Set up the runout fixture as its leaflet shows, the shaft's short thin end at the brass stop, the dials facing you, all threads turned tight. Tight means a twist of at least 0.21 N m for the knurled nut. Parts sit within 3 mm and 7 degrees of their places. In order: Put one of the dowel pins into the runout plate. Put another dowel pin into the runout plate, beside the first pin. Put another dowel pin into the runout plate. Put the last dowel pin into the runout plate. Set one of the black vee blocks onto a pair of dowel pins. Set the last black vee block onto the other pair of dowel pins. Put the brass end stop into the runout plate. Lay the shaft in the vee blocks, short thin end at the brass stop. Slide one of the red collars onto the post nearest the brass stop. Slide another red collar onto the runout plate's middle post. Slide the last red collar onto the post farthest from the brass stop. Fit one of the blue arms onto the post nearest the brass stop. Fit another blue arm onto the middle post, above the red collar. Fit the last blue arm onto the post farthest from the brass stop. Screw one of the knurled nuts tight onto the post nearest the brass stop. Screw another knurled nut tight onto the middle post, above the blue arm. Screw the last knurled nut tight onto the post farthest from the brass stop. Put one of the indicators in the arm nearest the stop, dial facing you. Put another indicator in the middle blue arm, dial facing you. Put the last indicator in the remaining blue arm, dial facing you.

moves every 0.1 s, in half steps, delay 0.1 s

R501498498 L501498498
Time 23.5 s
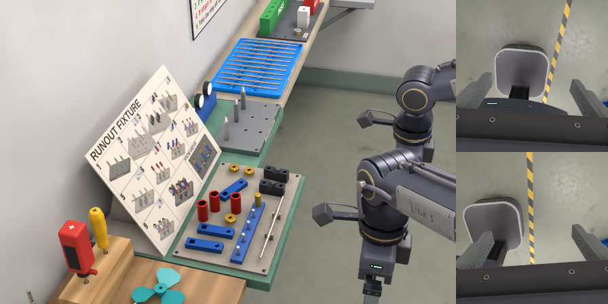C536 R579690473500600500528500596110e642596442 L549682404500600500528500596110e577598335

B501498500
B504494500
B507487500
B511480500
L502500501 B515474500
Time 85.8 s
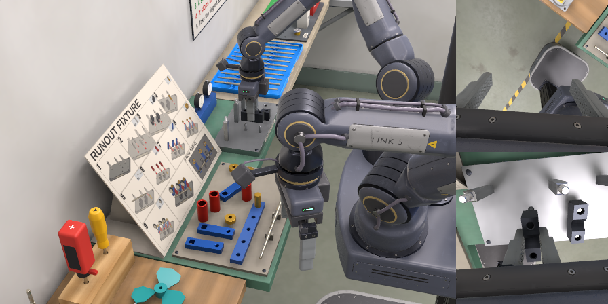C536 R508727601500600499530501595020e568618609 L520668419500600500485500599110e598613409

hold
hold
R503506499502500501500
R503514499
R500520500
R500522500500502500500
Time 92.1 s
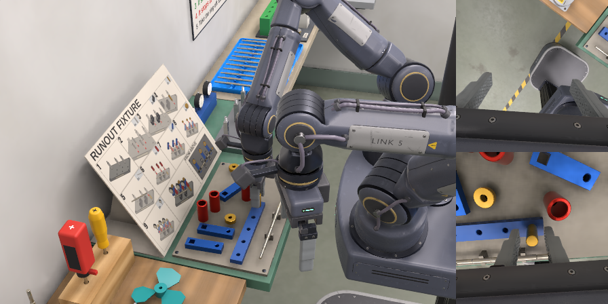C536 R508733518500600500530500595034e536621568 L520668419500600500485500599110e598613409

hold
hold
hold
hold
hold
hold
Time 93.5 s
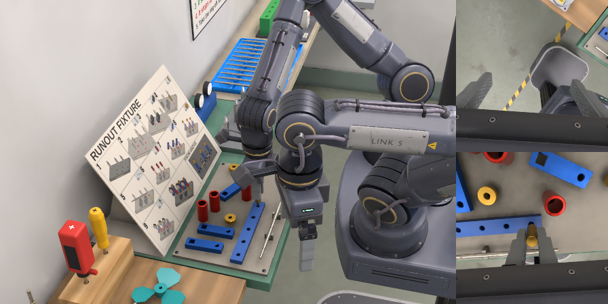C536 R508727519500600500530500595015e539618570 L520668419500600500485500599110e598613409

R508454574
R508476591e546484563
R508492600e544490562
R509500604e544492558
R510502607e548492553
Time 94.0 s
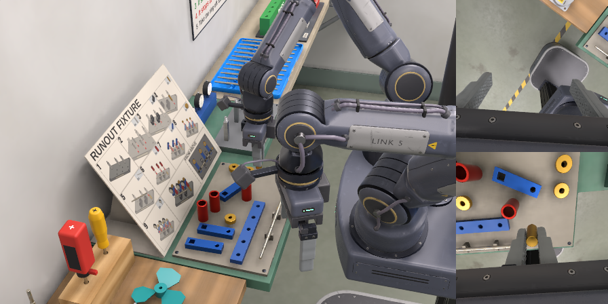C536 R510717536500600500530500595015e552612585 L521668419500600500485500599110e598613409

R511502605e548494547
R511502603e546496542
R510502607e545498539
R510502607e544500536
R508502606
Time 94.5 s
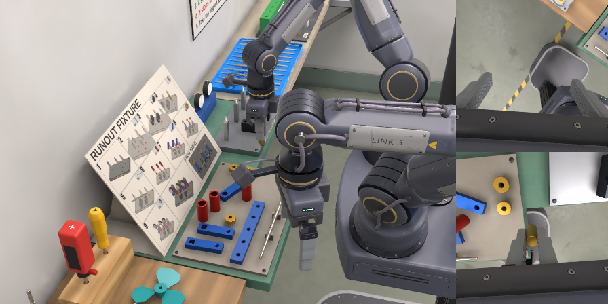C536 R513718567500600500530500595015e565610598 L521668419500600500485500599110e598613409

R510502602
R510502607
R509502604
R508502606
R509502604
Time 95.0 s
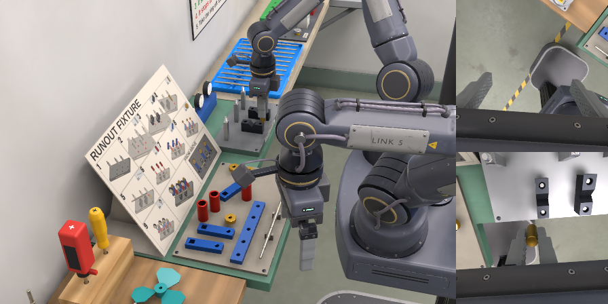C536 R515719596500600500530500595015e575611605 L521668419500600500485500599110e598613409

R510502607
R510502602e516520530
R509502598
R508504585
R506516567
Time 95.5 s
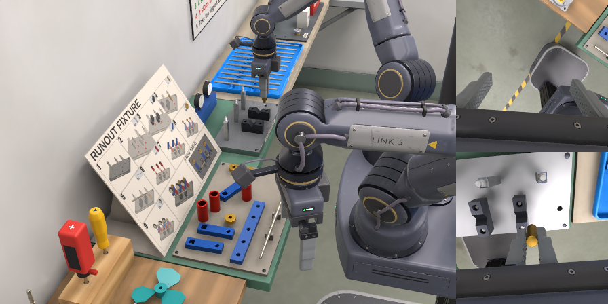C536 R518720624500600500530500595015e580616613 L521668419500600500485500599110e598613409

R505528549
R502532527
R502526511
R502514501
hold
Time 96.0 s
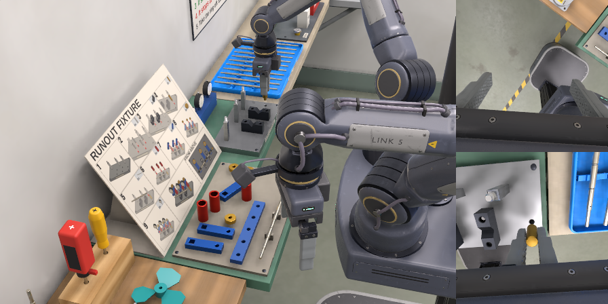C536 R519727635500600500530500595015e579621617 L521668419500600500485500599110e598613409

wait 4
R501498498
hold
R501498498
hold
hold
R503508499
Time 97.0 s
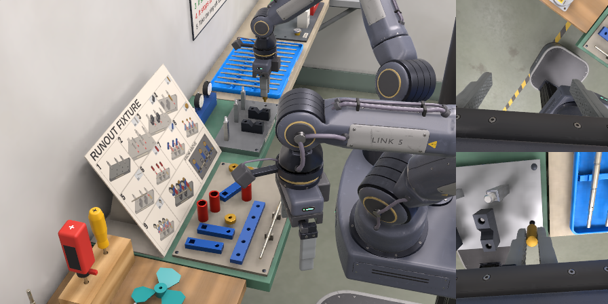C536 R519727635500600500530500595015e578621617 L521668419500600500485500599110e598613409

R503516499
R503520499500502500500
R503520499
R503518499
R501516498
